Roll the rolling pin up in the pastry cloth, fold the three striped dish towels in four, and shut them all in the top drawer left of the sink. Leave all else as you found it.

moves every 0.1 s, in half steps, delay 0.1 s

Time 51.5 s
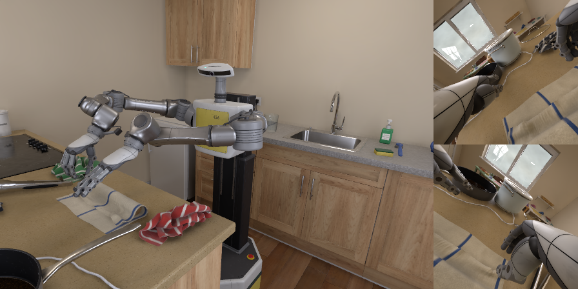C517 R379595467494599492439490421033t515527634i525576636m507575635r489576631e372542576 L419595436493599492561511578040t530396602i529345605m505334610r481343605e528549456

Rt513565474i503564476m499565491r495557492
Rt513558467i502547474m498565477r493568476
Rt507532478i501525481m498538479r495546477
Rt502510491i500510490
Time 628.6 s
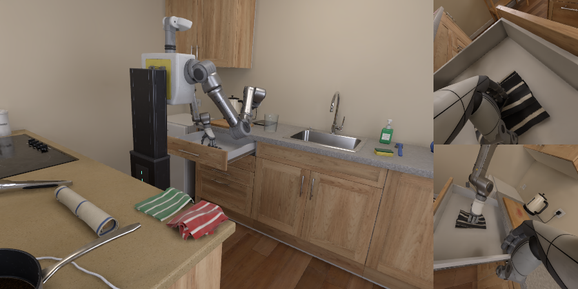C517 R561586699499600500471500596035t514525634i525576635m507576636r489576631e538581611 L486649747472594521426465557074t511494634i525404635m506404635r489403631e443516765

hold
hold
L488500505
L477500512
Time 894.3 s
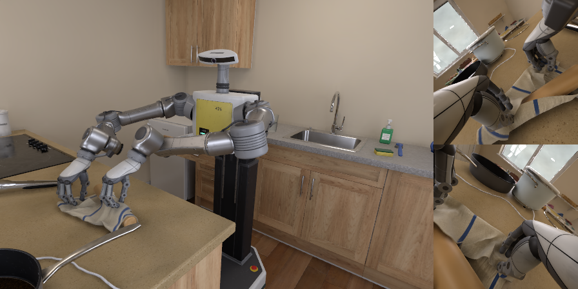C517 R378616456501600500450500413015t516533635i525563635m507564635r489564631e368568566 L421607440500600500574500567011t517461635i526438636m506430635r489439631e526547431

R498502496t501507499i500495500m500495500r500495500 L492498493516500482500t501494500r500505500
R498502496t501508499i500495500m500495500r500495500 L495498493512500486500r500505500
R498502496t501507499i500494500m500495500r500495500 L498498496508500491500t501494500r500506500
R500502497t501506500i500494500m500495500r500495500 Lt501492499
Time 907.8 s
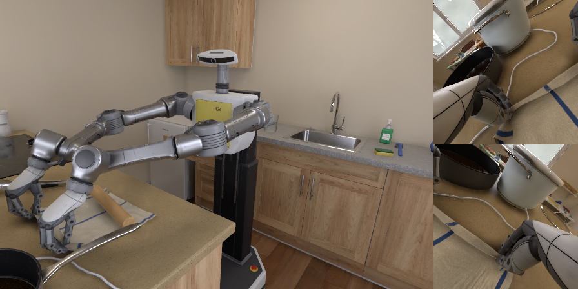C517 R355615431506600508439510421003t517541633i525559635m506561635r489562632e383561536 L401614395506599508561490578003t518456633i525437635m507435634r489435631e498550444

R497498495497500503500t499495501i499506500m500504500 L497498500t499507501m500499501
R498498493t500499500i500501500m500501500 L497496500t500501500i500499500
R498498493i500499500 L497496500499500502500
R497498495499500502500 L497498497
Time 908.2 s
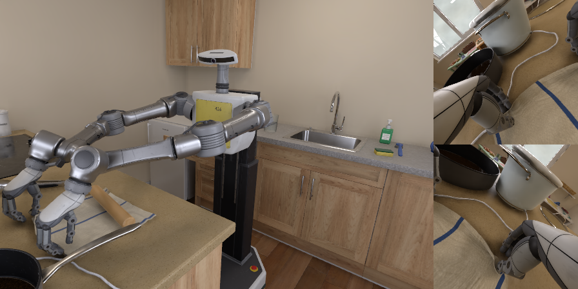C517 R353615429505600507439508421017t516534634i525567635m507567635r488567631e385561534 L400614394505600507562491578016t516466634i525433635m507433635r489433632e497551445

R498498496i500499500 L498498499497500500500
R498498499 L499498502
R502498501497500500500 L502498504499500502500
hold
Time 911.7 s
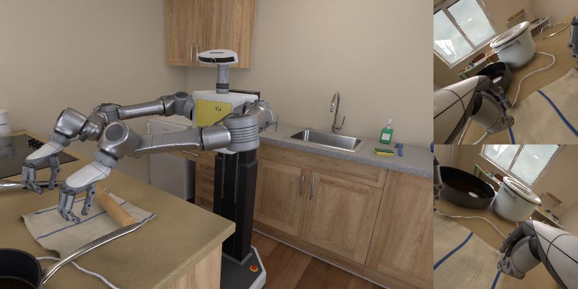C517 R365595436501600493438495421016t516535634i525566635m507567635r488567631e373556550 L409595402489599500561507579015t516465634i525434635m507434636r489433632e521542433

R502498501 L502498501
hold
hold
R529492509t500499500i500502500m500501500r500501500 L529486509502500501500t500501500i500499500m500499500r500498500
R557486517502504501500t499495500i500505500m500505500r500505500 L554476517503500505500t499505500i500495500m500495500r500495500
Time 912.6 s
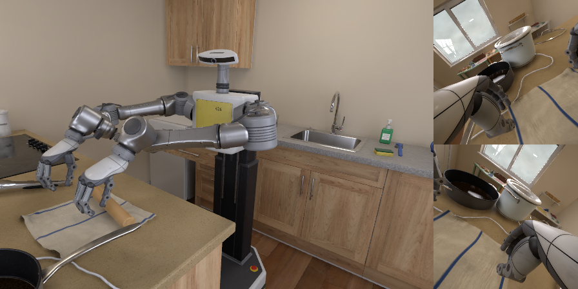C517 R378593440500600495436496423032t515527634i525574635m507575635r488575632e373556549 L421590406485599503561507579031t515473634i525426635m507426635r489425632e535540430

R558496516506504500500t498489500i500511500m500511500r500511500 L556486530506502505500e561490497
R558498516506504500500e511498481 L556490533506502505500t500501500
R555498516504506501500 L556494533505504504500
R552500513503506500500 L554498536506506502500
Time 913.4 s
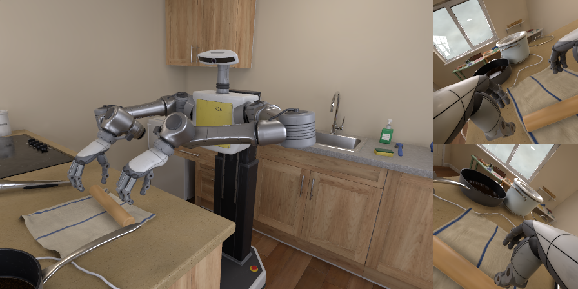C517 R401595445499600499430499428060t512513634i525589635m507589635r488589632e378557543 L444588419479597510565506575039t514477634i525422635m507422636r489421632e562537429

R545528512501506498500 L549508545504510498500
R539528510501506498500 L544508544504510498500
R523518507 L529506528
L511502512
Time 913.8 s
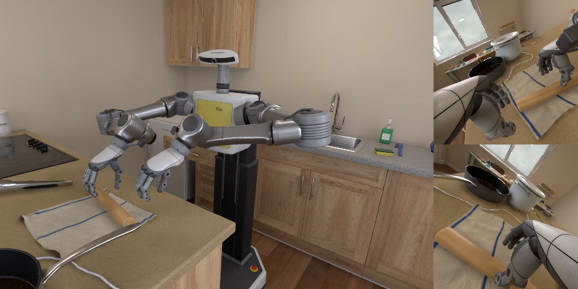C517 R410601447500600500427500432060t512513634i525589635m507589635r488589632e381562540 L455590427481597514571504570039t514477634i525422635m507422636r489421632e572537431

hold
hold
hold
L500496503
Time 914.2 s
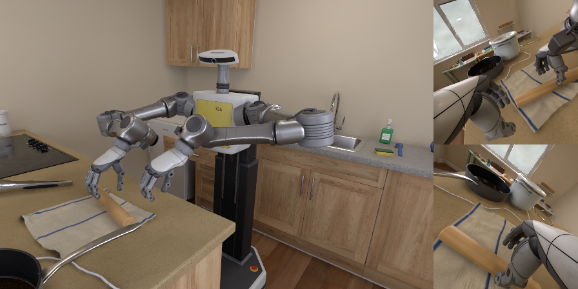C517 R411602447500600500427500432060t512513634i525589635m507589635r488589632e381563539 L456590429481597515572503570039t514477634i525422635m507422636r489421632e574537432

R500498503
R497500503
hold
R497498503500502500500
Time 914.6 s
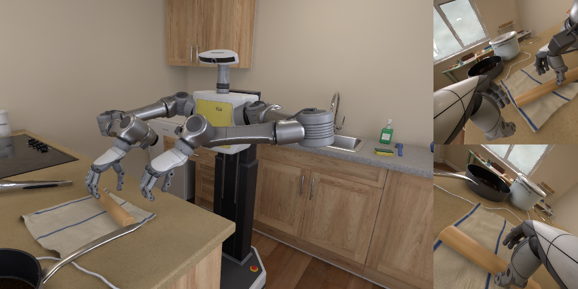C517 R411602447500600500427500432060t512513634i525589635m507589635r488589632e381563539 L456590429481597515572503570039t514477634i525422635m507422636r489421632e574536432

hold
R500498503500500500500
R502506504e501500498
R503518503e502508501
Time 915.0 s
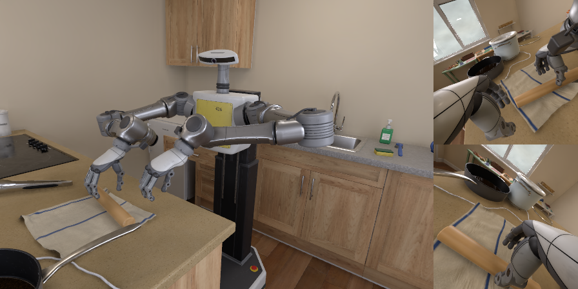C517 R411602447500600500426500432060t512513634i525589635m507589635r488589632e381563539 L456590429481597515572503570039t514477634i525422635m507422636r489421632e574536432

R504526501500498500500e504512498
R506530502
R505528504
R502524504
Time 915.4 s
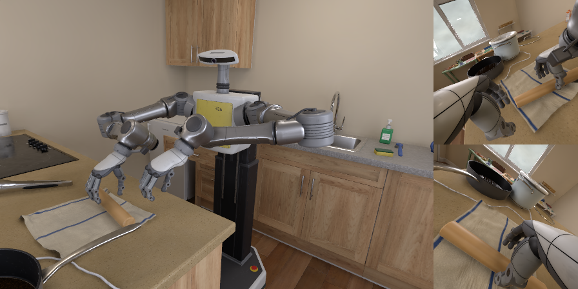C517 R412607447500600500427500432060t512513634i525589635m507589635r488590632e382565539 L456590429481597515572503570039t514477634i525422635m507422636r489421632e574536432

R500520503
R500518503
R500516503
R499514504
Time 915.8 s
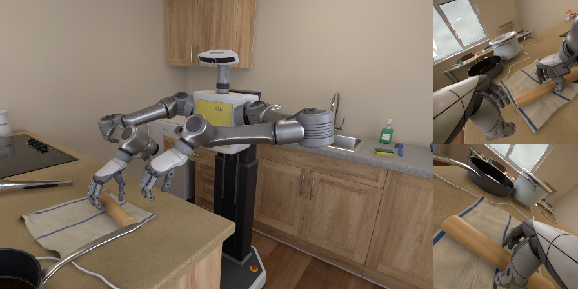C517 R412612447500600500427500432060t512513634i525589635m507589635r488590632e382568540 L456590429481597515572503570039t514477634i525422635m507422636r489421632e574536432

R499510504
hold
hold
hold
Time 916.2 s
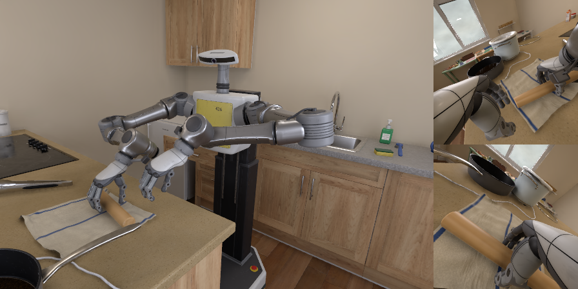C517 R412614447500600500427500432060t512513634i525589635m507589635r488590632e382569540 L456590429481597515572503570039t514477634i525422635m507422636r489421632e574536432

Rt501505500i500496500m500496500r500497500
Rt501509500i500493500m500493500r500493500
Rt502511500i500490500m500490500r500490500
Rt502511500i500490500m500490500r500489500
Rt502510500i500489500m500490500r500489500
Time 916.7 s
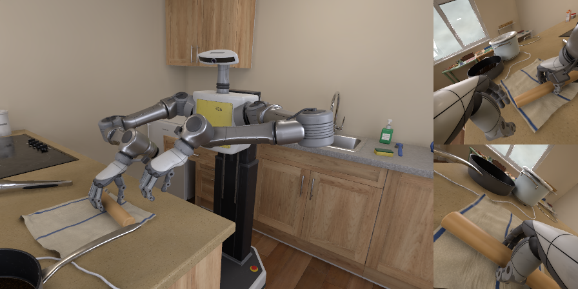C517 R412614447500600500427500432042t514522634i525580635m507580635r488581632e382569540 L456590429481597515572503570039t514477634i525422635m507422636r489421632e574536432

Rt500504499i500498500m500499500r500498500
Rt501519495i499493498m500497498r500497499
R500500503t503532489i498487496m500494497r500495498
Rt503534488i498483495m499491497
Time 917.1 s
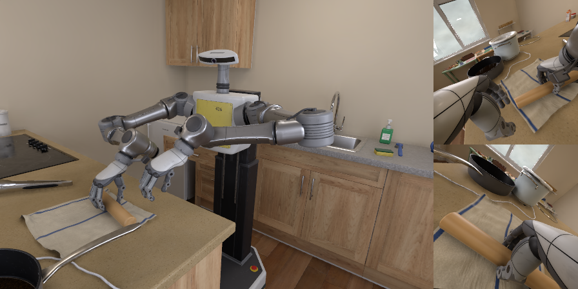C517 R412614447500600500427500432037t514525634i525577635m507578635r488578632e382569540 L456590429481597515572503570039t514477634i525422635m507422636r489421632e574536432

Rt504535488i499480495m499488497
Rt503534488i499480494
Rt503534488
Rt503535488
R500494503t503535488
R499486502t503535488
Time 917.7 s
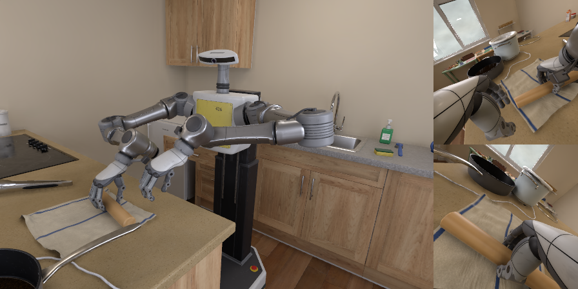C517 R412614447500600500427500432036t514525634i525577635m506577635r488578631e382569540 L456590429481597515572503570039t514477634i525422635m507422636r489421632e574536432

R497480500t503535488i498481495
R497480500t503535488
R495480496500498500500t503535488
R491484492500494500500t503535487
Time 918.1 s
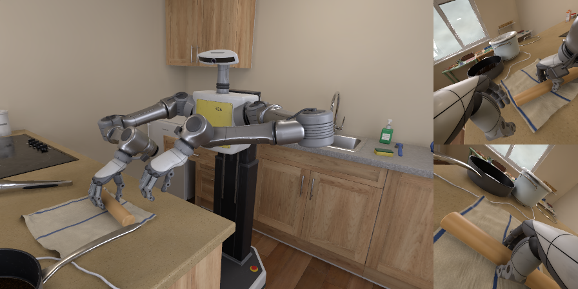C517 R412612447500600500427500432036t514525634i524577635m506577635r488577631e382568540 L456590428481597515572503570039t514477634i525422635m507422636r489421632e574536432

R486486485500492500500t503535487
R481490479497490500500t503535487e500484494
R477492475497490500500t503535487
R478494476500492500500t503534488
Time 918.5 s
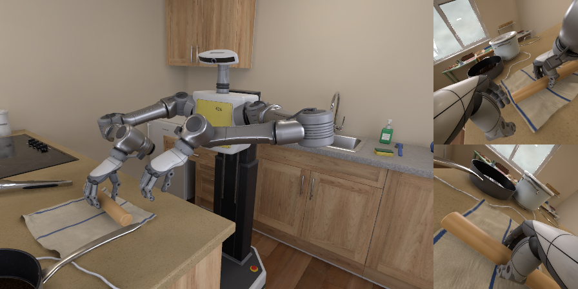C517 R409610443500600501431500428036t514526634i524577635m506578636r488578631e382565539 L456590429481597515572503570039t514477634i525422635m507422636r489421632e574536432

R480496480500492500500t503534488i499480494
R483500483497492500500t502534488
R482504484497494500500t502535487
R483508486500494500500t502535487
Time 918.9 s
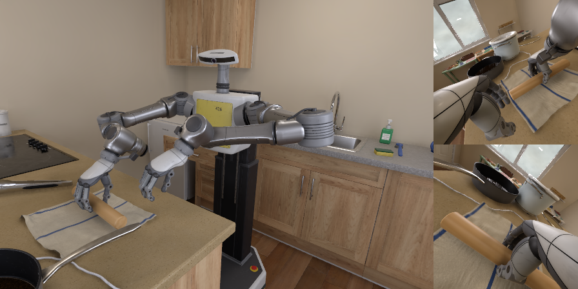C517 R405610438500600500436500423036t514526634i525577635m506577636r488578631e382564539 L456590428481597515572503570039t514477634i525422635m507422636r489421632e574536432

R488506490500494500500t502535487
R495502496t502535488
Rt502535488
Rt502535487
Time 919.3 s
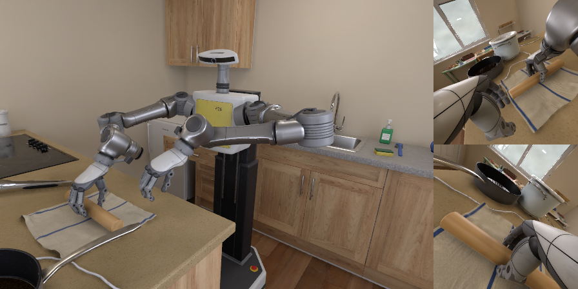C517 R402612435500600501439501421036t514526634i525577635m506577636r488578631e383565538 L456590428481597515572503570039t514477634i525422635m507422636r489421632e574536432

Rt502535487
R500498503t502535487
R500500503t502535488
R500504503t502535488
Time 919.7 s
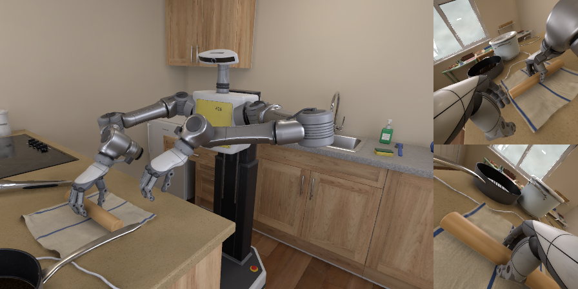C517 R402612435500600500439500421036t514525634i525577635m506577636r488578631e383565538 L456590429481597515572503570039t514477634i525422635m507422636r489421632e574536432

R499504504t502535488
R499504504t502535488
R499504504t502535488
Rt502535488
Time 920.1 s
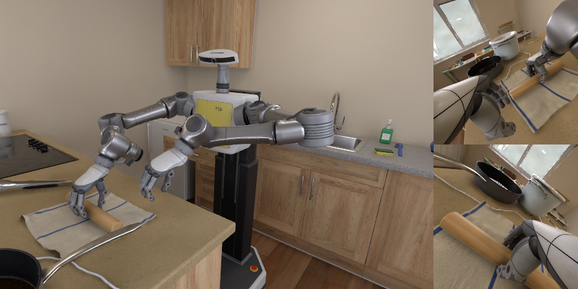C517 R402614435500600500439500421036t514525634i525577635m506577636r488578631e383566538 L456590429481597515572503570039t514477634i525422635m507422636r489421632e574536432

R500498503t502535488
Rt502535488
Rt502535488
Rt502535488
R499498504t500518495i499490498m500494498r500497499
Rt500501500i500499500m500499500r500499500
Rt500499500i500501500m500501500r500501500
R500498503
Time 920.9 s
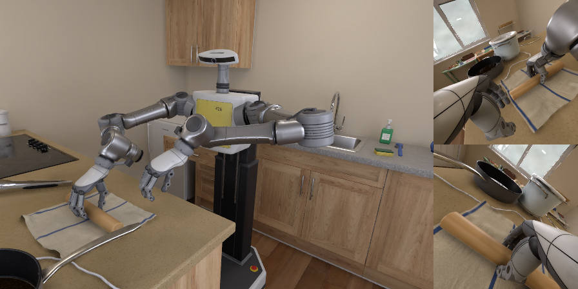C517 R402614435500600500439500421037t514524634i525577635m506578636r488578631e383566538 L456590429481597515572503570039t514477634i525422635m507422636r489421632e574536432

Rt500501500i500501500m500501500r500502500
Rt500500499i500501500m500502500r500502500
Rt499496500i500505500m500505500r500505500
Rt499492500i500508500m500508500r500508500
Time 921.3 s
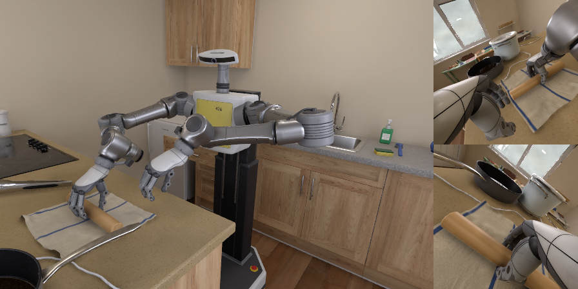C517 R402614435500600500439500421041t514522634i525579635m506579636r488580631e383566538 L456590429481597515572503570039t514477634i525422635m507422636r489421632e574536432

Rt499493500
Rt499497500i500503500m500502500r500502500
Ri500499500
Ri500499500
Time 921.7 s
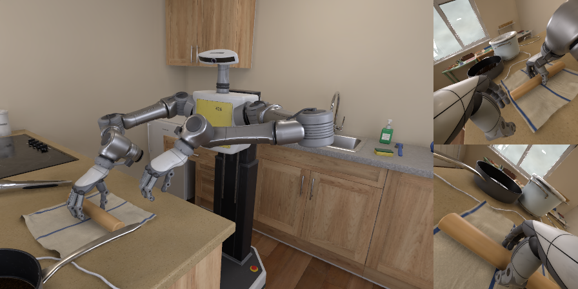C517 R402614435500600500439500421055t513515634i525586635m506587636r488587631e383566538 L456590429481597515572503570039t514477634i525422635m507422636r489421632e574536432

hold
hold
R500486503
R499474504
R499468504
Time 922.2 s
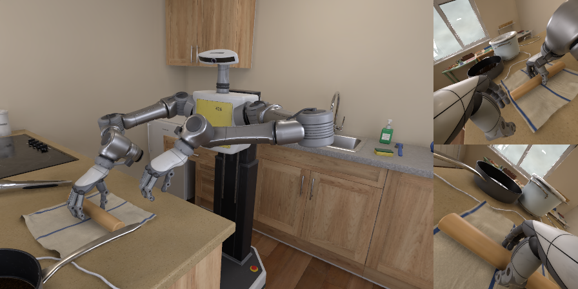C517 R402614435500600500439500421054t513515634i525585635m506586636r488586632e383566538 L456590429481597515572503570039t514477634i525422635m507422636r489421632e574536432

R500468503
R500468503
R500468503e498478496
R500468503
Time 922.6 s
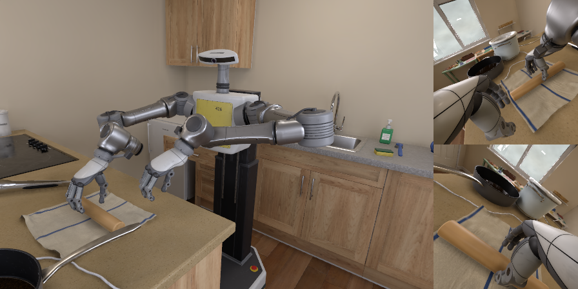C517 R402607435500600500439500421054t513515634i525585635m506586636r488586632e382563538 L456590429481597515572503570039t514477634i525422635m507422636r489421632e574536432

R499470504
R497480503
hold
R500498503
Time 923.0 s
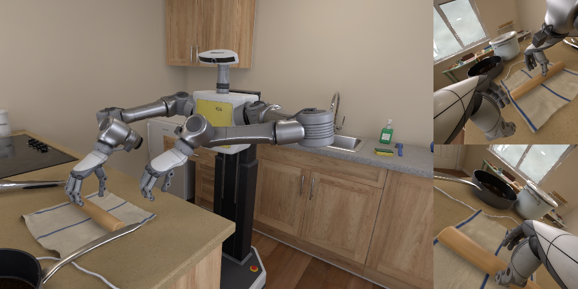C517 R402602435500600500439500421054t513515634i525585635m506586636r488586632e381559538 L456590429481597515572503570039t514477634i525422635m507422636r489421632e574536432

hold
R499496510t500502500i500498500m500498500r500498500 L499500504t500498500i500501500m500502500r500502500
R496494541t501505500i500495500m500494500r500495500 L492504509498498499500t501495500i500504500m500505500r500504500
R493492573499498502500t501508500i500492500m500491500r500492500 L485510514497498497500i500504500r500504500
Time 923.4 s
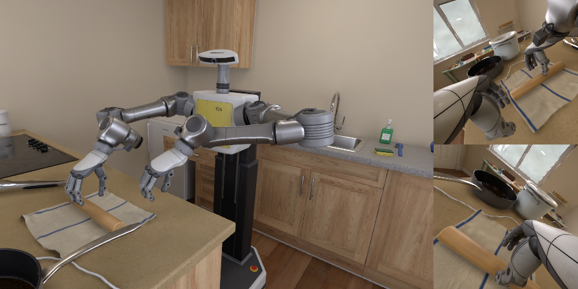C517 R402601436500600500439500421052t513516634i525584635m506585636r488585632e381559538 L456590429481597515572503570037t514476634i525422635m507423636r489422632e574536432

R491494587497496500500t502510500i500495500m500494500r500495500 L480514520495496496500t500496500i500502500m500501500
R489496586t501504500i500495500m500494500r500494500 L480516520494496495500t501488498i499506499m500503499
R491496574500498500500t501504500i500495500r500495500e470496556 L481520518494496495500t500499500i500501500m500501500e463510494
R496498563t500502499i500498499m500498499 L481520516494496495500t499503500
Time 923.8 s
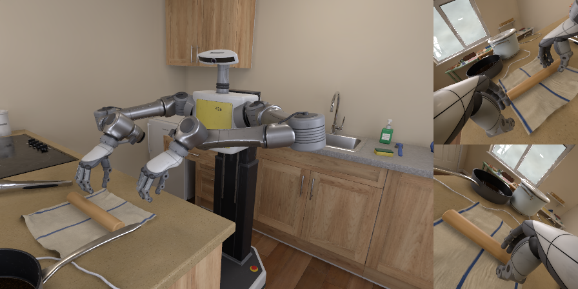C517 R400600453499600498440498420035t514525634i525577635m506576636r488577632e373560552 L452594432484598511570503572023t516467633i524428635m507427635r489426632e568539430

R495500551503498500500t501512497i499494498m500496498 L480520517494496495500t499506501m500499500
R495502543503496500500t500501500i500499500m500499500 L477522520495496493500
R496506536t500506499i500496500m500498500 L477524520495496493500
R497512534t501513497i499492499m500496499 L477526520495498493500
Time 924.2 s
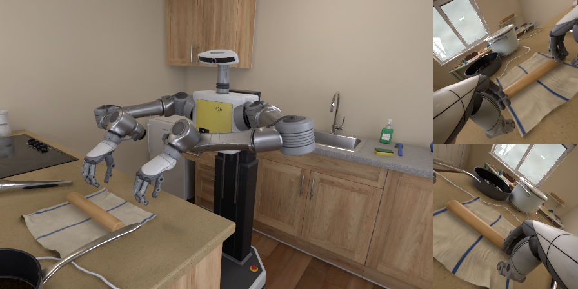C517 R399601464499600499442498419026t515531633i525572635m506573635r488574632e368560561 L448599435488599507568503574029t515472634i525426635m507427635r489426632e560542429

R497518531t499497501i500502501m500501500 L476528519495498490500
R496522529501498498500 L475530520495498490500
R496528523 L472530520494498492500
R498532517 L472532520494498492500
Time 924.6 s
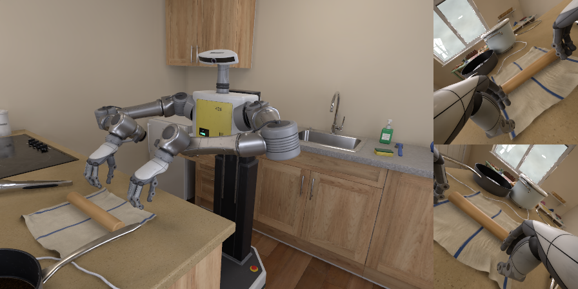C517 R398605470500600499442499418027t515530634i525573636m506573635r488574632e367562567 L442606439494600504567501574029t515472634i525426635m507426635r489426632e549545428

R500536513 L472532520495498493500
R499534510 L475532520495498493500
R502522507 L485520514
Le485500503
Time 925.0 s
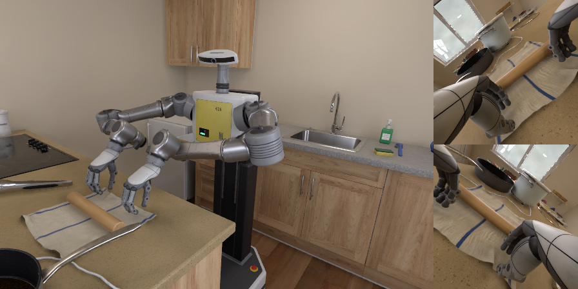C517 R397613472500600500442500418029t515528634i525574636m506573635r488574632e367566570 L437613443500600500566500575029t515472634i525426635m507426635r489426632e538550429

L502498501500500500500
hold
R502500501
L502498501
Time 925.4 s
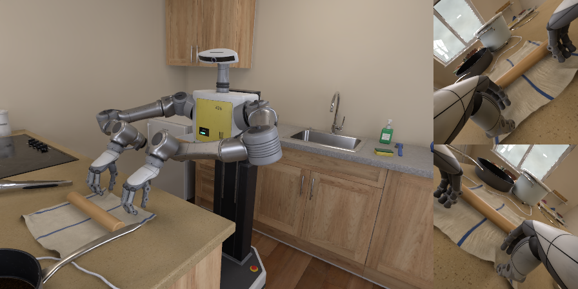C517 R398613472500600500442499418029t515528634i525574636m506573635r488574632e367567571 L436613443500600500566500575029t515472634i525426635m507426635r489426632e536550430

R500500500 L502498501
L500500500
R503498500
hold
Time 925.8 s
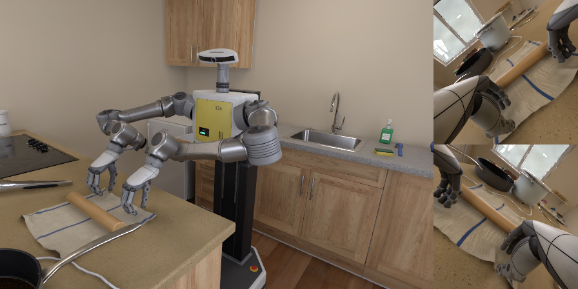C517 R398613472500600499442499418029t515528634i525574636m506573635r488574632e367567571 L436613443500600500566500575029t515472634i525426635m507426635r489426632e536550430

hold
hold
R499506502 L504504501
R497512500 L506512500
R496514499 L506514500
